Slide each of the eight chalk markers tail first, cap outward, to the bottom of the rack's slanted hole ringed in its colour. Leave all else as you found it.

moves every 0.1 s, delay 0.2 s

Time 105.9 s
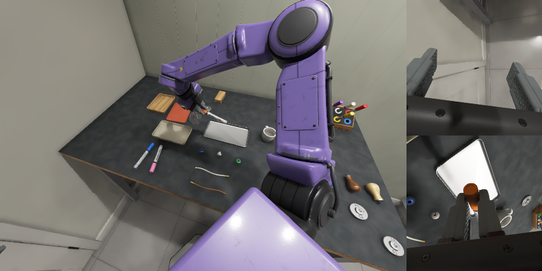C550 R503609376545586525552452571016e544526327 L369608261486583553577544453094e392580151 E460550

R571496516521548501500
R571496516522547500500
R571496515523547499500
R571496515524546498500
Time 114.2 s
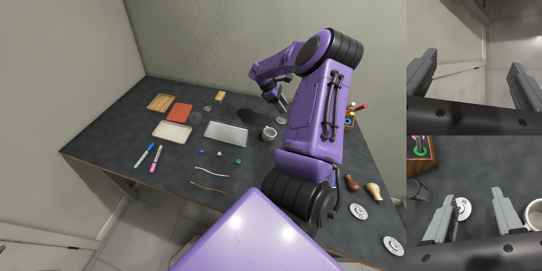C550 R597617388568569473457507410046e564536332 L369608261485583553577544453094e391580151 E460550

R423512477481484524500
R423511478482483524500
R423511478483482524500
R423510479485482525500
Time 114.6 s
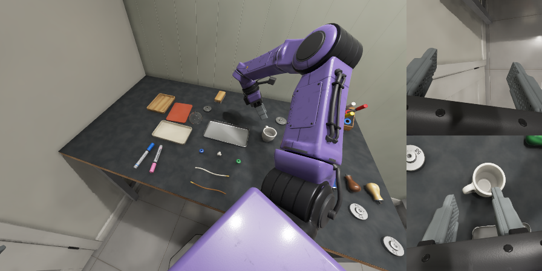C550 R569622380552578466478473406046e563534331 L369608261485583553577544453094e391580151 E460550

R422509479486482525500e494507506
R422508479487482526500e493508507
R422507479488482526500
R422506480490481526500
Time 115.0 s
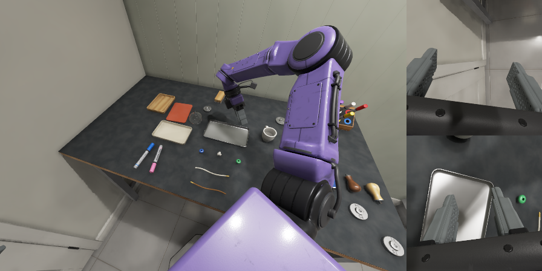C550 R543625373538584461508455411046e561536333 L369608261485583553577544453094e391580151 E460550

R422505481491481526500
R421505482492481527500
R421504482493481527500
R421503483495481527500
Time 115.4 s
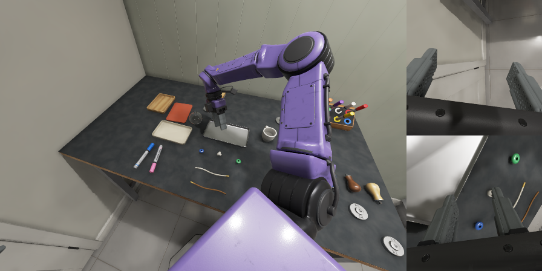C550 R517627366522588458540452422046e557539336 L369608261485583553577544453094e391580151 E460550

R421501483496481527500
R421500483497481528500
R420500484498481528500
R421500484499482526500
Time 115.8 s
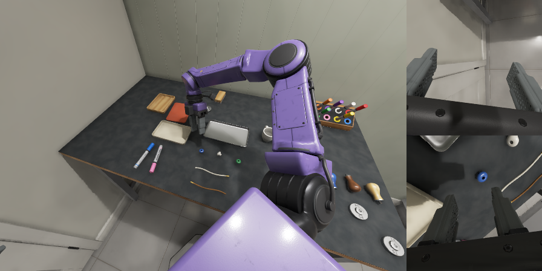C550 R491628360506589455569464437046e550544339 L369608261485583553577544453094e391580151 E460550

R420500484501484524500
R421501484501486521500
R422502484501489517500
R429504485501492513500
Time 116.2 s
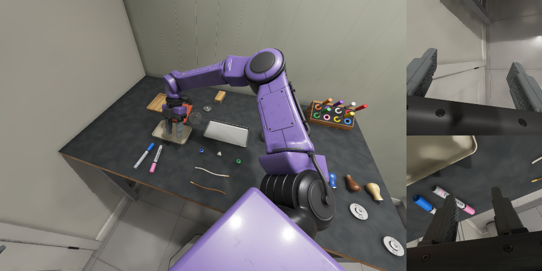C550 R465628355490588454588486454046e540549342 L369608261485583553577544453094e391580151 E460550

R438506486501495509500
R453510491
R468514496
R482515500
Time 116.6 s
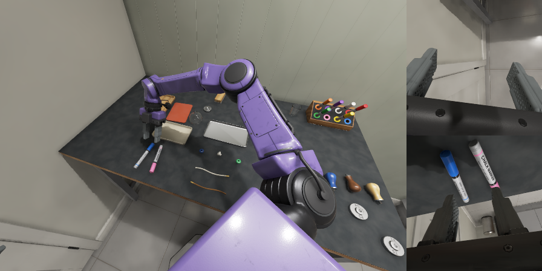C550 R442629350483587453593498463046e525555341 L369608261485583553577544453094e392580151 E460550

R492513502
R498509503
hold
R500502500500500501500
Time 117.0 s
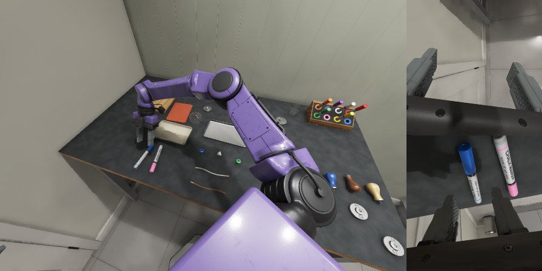C550 R436634350482587453593499463046e517560340 L369608261485583553577544453094e392580151 E460550

R500500500
hold
hold
R501507502
R501515503
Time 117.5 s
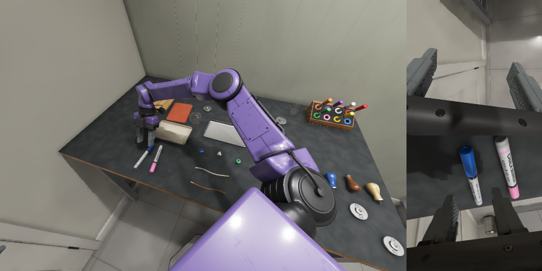C550 R436635350482587453593500463046e517561340 L369608261485583553577544453094e391580151 E460550

R501524505500501500500
R501526506
R502524506
R502519505500500500486
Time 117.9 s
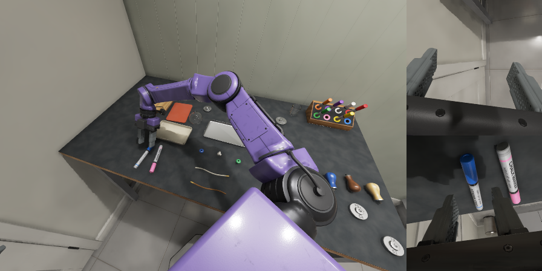C550 R436637351481586453593500463046e516563340 L369608261485583553577544453094e391580151 E460550

R502513504
R501509502
Re497500499
hold
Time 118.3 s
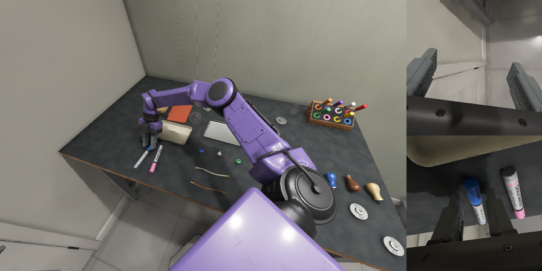C550 R436646353481586453593500463032e515568340 L369608261485583553577544453094e391580151 E460550

hold
R501500500500500500468
hold
hold
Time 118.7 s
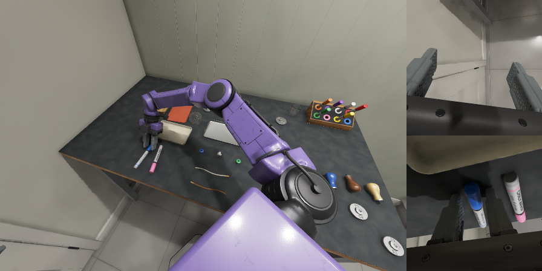C550 R437647353481586453593500463032e515568340 L369608261485583553577544453094e392580151 E460550

R500500501
hold
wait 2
R500494500
R500487500
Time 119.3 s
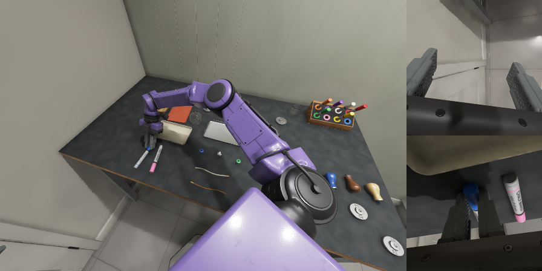C550 R437647353481586453593500463016e514568340 L369608261485583553577544453094e391580151 E460550

R500477500
R501470499
R501466499500500500500
R500465499
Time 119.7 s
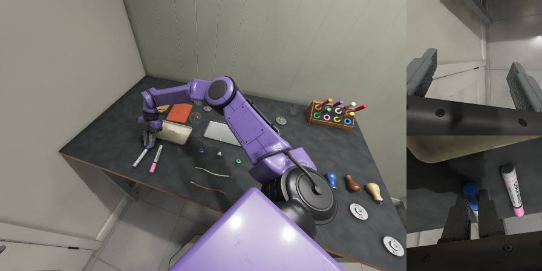C550 R437642353481586453593500463016e515566340 L369608261486583553577544453094e392580151 E460550

R500469500
R500474500
R500482500
R500487500
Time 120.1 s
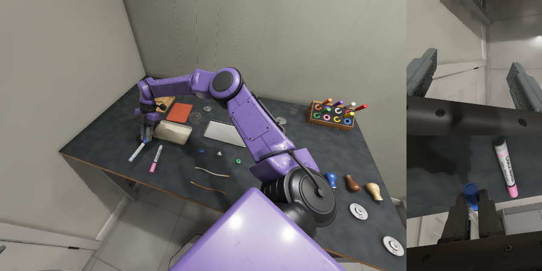C550 R437631353481587454593500463016e517560340 L369608261485583553577544453094e391580151 E460550

hold
hold
hold
hold
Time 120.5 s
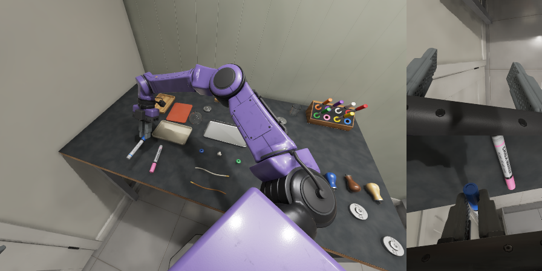C550 R437627353481587454593500463016e518557339 L369608261485583553577544453094e391580151 E460550

B500500496
B500500484
B500500466
R502500502 L501500502 B500500448
R503500502 B500500437
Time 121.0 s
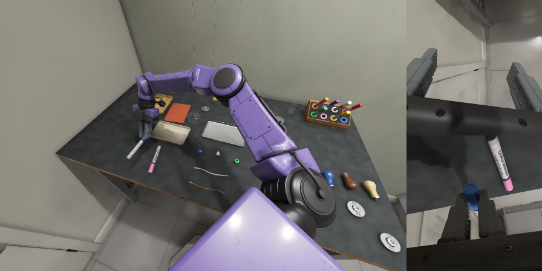C550 R437627353481587454593500463016e518557340 L369608261486583553577544453094e392580151 E460550

L502499503 B500500431
L501499501 B500500432
B500500437
B500500449
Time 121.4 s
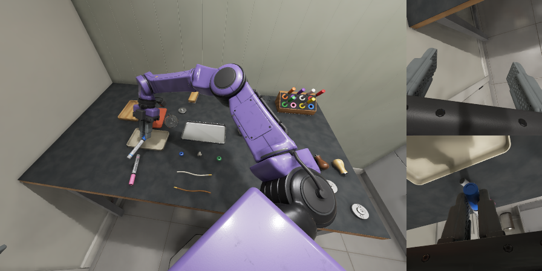C550 R437627353481586453593500463016e518557339 L369608261486583553577543453094e391580151 E460550

B500500464
B500500483
R499499499 L499500498
R498499498 L499500497
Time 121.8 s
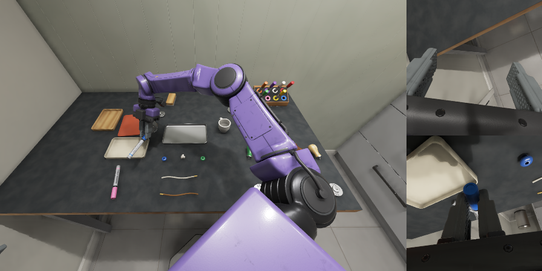C550 R437627353481586453593500463016e517557339 L369608261485583553577543453094e391579150 E460550

hold
hold
hold
R504492501
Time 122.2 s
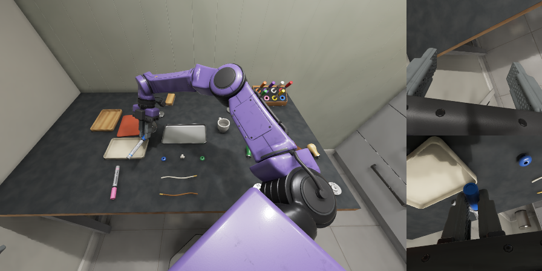C550 R437627353481587454593500463016e518557340 L369608261486583553577544453094e392580151 E460550

R508483502
R518471505502500501500
R529464508503499502500
R541457514507498504500
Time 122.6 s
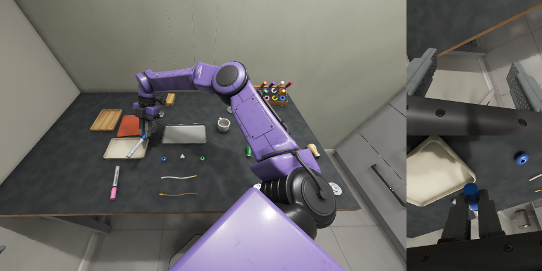C550 R438624354481587454593500463016e519556340 L369608261486583553577544453094e392580151 E460550

R551456519511496507500
R559463524517495509500
R565475528522493511500
R568488531526492511500
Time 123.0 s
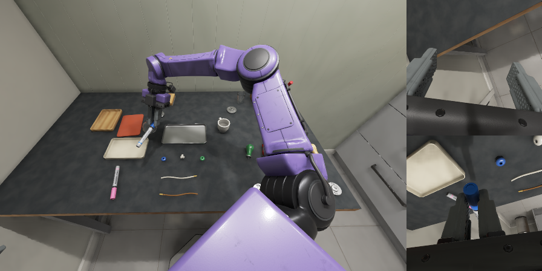C550 R449612357478589460593507464016e534547340 L369608261486583553577544453094e392580151 E460550

R569496533529492511500
R569500533530491510500
R568501532530491509500
R565501530528492507500e574556477
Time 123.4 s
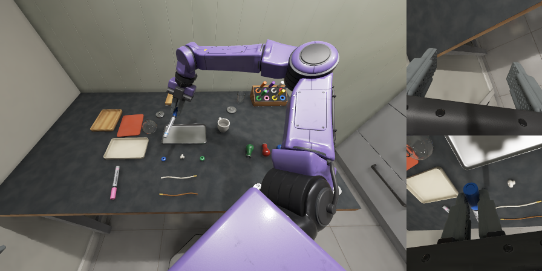C550 R474606369466593487593530479016e562544337 L369608261486583553577544453094e391580151 E460550

R560501528526493506500e564577477
R556501526525494504500e549588477
R555499526524495503500e537584472
R558498526525495502500e528578466
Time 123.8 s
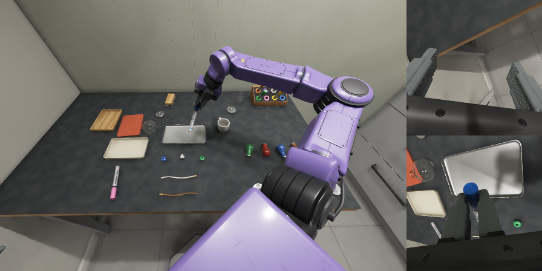C550 R496605379457589513590543500016e588560329 L369608261486583553577544453094e391580151 E460550

R565497527526496501500
R571495527528496500500
R575494527528497499500
R577493527529497498500
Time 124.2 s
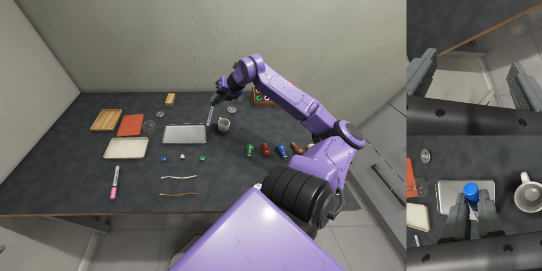C550 R515604387453581536588544518016e600588319 L369608261486583553577543453094e392580151 E460550

R578492526529498497500
R578491523529498497500
R579490521529499496500
R579490519529500495500
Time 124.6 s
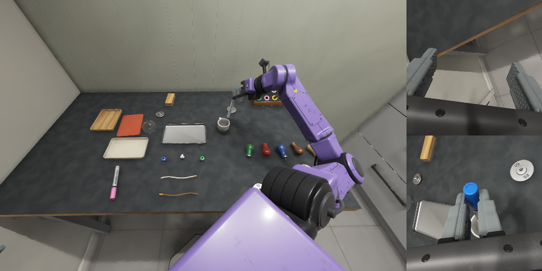C550 R540601396452565558587534535016e603605303 L369607261486583553577544453094e391580151 E460550

R579490517528501495500
R579490515528501495500
R579491512527502494500e494514477
R580493510527503494500e494512483
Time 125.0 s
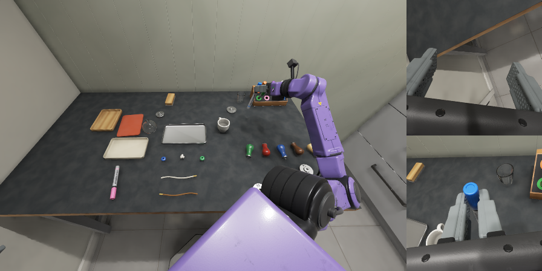C550 R566598402454545576588516544016e602616291 L369607261486583553577544453094e391580151 E460550

R580496508526504493500e494510488
R579503507523505494500e495508493
R576511507521505494500e494506500
R572523508517505495500e498501504
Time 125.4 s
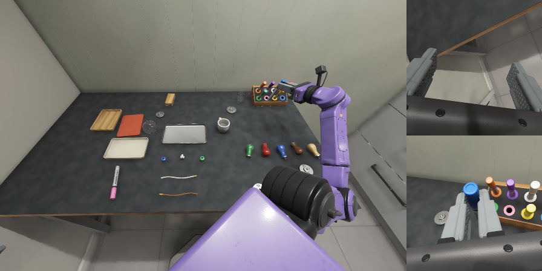C550 R593596406458523588590496544016e599621285 L369608261486583553577544453094e391580151 E460550

R565532511514504496500e499499512
R549531520509503497500e503491520
R532525529506502498500e504486528
R512513534e505483528
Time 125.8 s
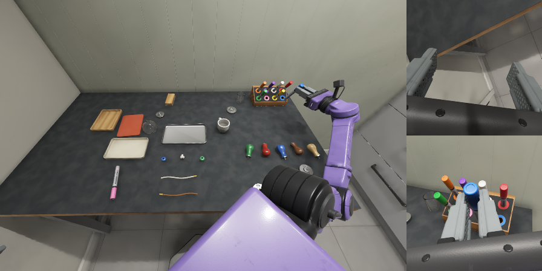C550 R614602408463509592591485538016e598622286 L369608261486583553577544453094e391580151 E460550

R499506532e504484524
R494504524e502489517
R494505515
R497505508
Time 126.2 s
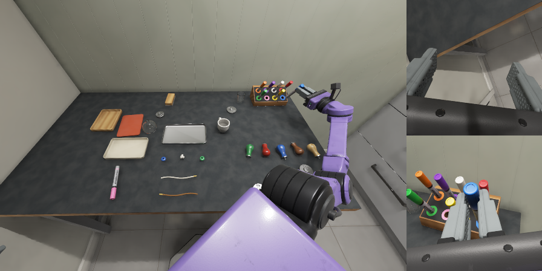C550 R622609419464504593591481536016e600617294 L369608261486583553577544453094e391580151 E460550

hold
hold
R499500500
hold
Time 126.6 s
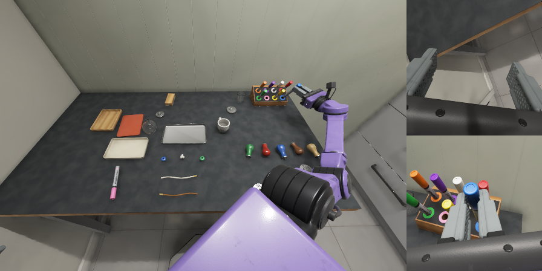C550 R621610422465504593591481536016e600615297 L369608261485583553577544453094e391580151 E460550

hold
R499501500
R499503501
R498504502
R498505503
R498505504e501497501
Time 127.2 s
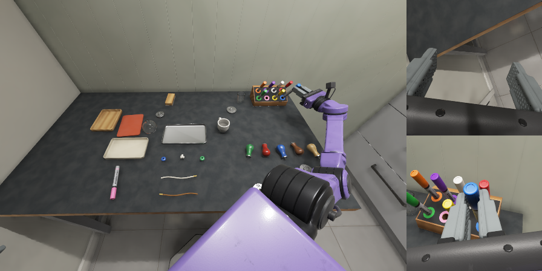C550 R620610422464505593591481536016e599615298 L369608261485583553577544453094e391580151 E460550

R499506504e503495501
R499506503
R500506503
R500505503
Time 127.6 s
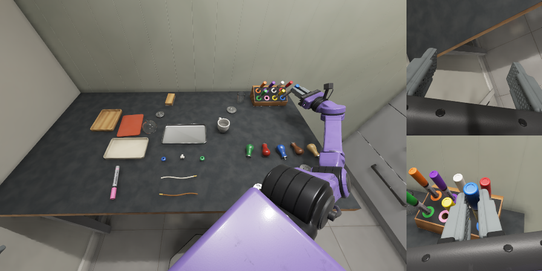C550 R620612423464505593591481536016e600615298 L369608261485583553577544453094e391580151 E460550

R500506503
R499507504
R499506504
R499505503
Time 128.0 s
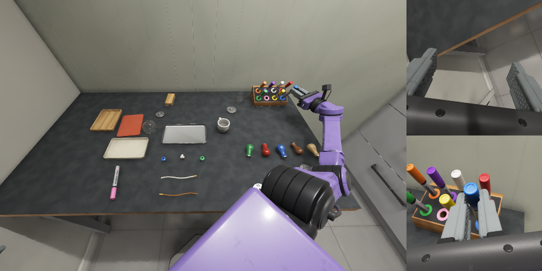C550 R620614424465504593591481536016e599614299 L369608261485583553577544453094e391580151 E460550

R499505503
R499506503e501496503
R499506504e502495502
R500506503e502495502
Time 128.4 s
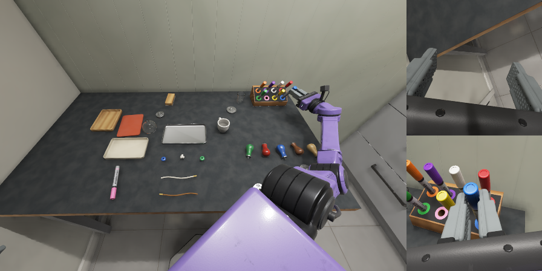C550 R620616425465505593591481536016e599615301 L369608261485583553577544453094e391580151 E460550

R500506503
R500506503
R499506503
R499506503
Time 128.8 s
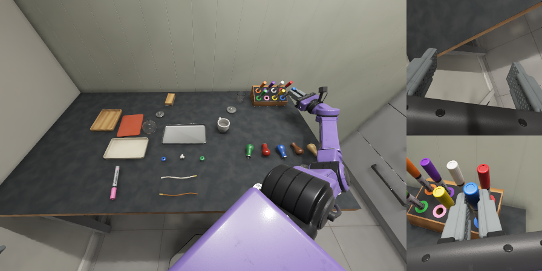C550 R620618427465504593591481536016e599613302 L369608261485583553577544453094e391580151 E460550

R499506503
R499506503e501496504
R499506503e502494504
R499505503
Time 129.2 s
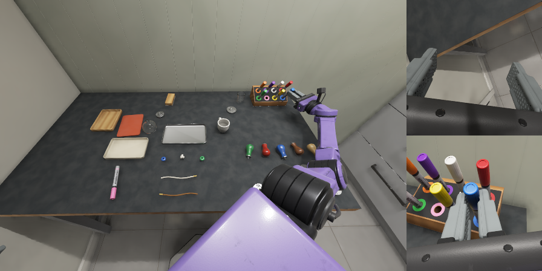C550 R620620428465504593591481535016e598613303 L369608261485583553577544453094e391580151 E460550

hold
hold
hold
R500500500499500500514
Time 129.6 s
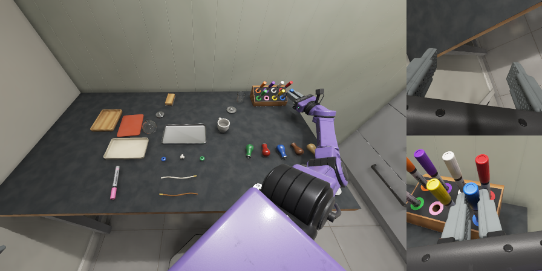C550 R620622429465504593592481535016e598612305 L369608261485583553577544453094e391580151 E460550

R500499499
hold
R500498499
hold
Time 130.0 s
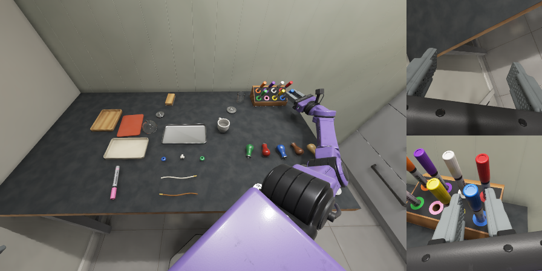C550 R620622429465505593592481535030e599612304 L369608261485583553577544453094e391580151 E460550

hold
hold
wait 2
R502495493
R503490485
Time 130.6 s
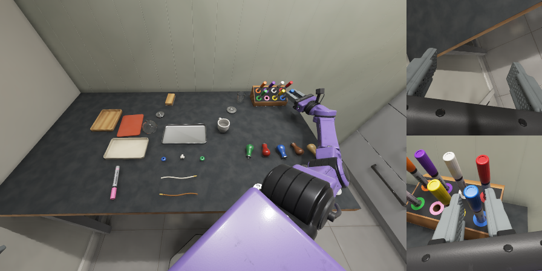C550 R620622428465505593592481536030e599612304 L369608261485583553577544453094e391580151 E460550

R502483473
R496479467500499499500
R473481471501497497500
R449486480501495493516
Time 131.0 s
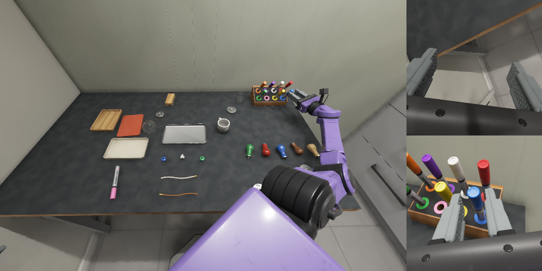C550 R620618423465505594592481535030e601613298 L369608261485583553577544453094e391580151 E460550

R429493487501492488500e504504472
R421499489501489483500e507497479
R420502484500485478500
R421504479500482473500
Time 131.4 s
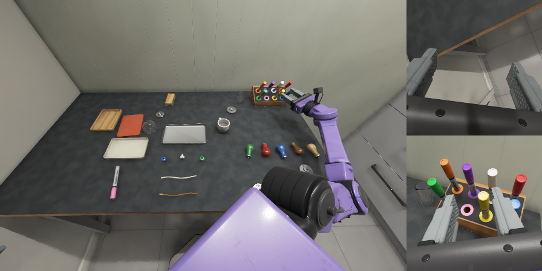C550 R607614417462507592588474539046e603615286 L369608261485583553577544453094e391580151 E460550

R424505475499480469500
R427506473499478466500
R430506471498478465500e519456502
R432507470497478465500
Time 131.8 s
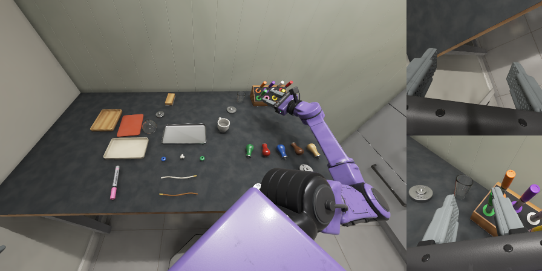C550 R581615411450520584569452553046e607610281 L369607261485583553577544453094e391580151 E460550

R433506469496478464500
R434507468496478464500
R435506467496479465500
R437506467496480465500
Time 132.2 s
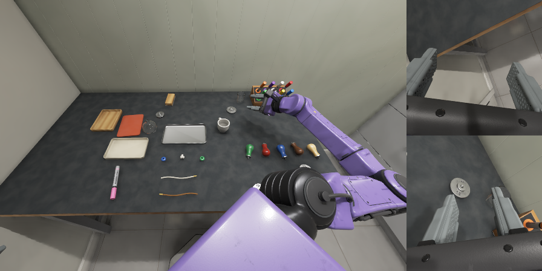C550 R558617401444545570530433567046e613595282 L369608261485583553577544453094e391580151 E460550

R438505466497481466500
R438505466497481466500
R439504466498481467500
R440503467499481468500
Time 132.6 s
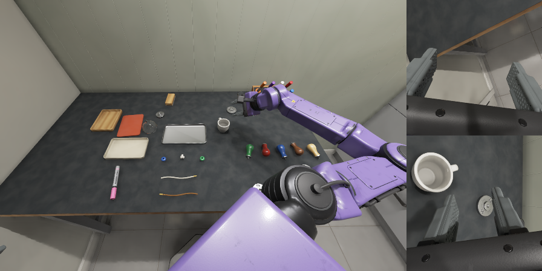C550 R537619390453569555485433572046e614582293 L369608261485583553577544453094e391580151 E460550

R441503468500482469500
R441502468500482471500
R441502468501483472500
R441502467501483473500
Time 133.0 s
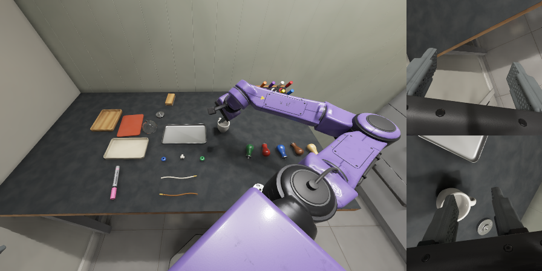C550 R514620377474586544442449564046e605576313 L369608261485583553577544453094e391580151 E460550

R440501467503482475500
R438500466503481476500e420497549
R436500464504480478500e416493539
R435501463504480479500
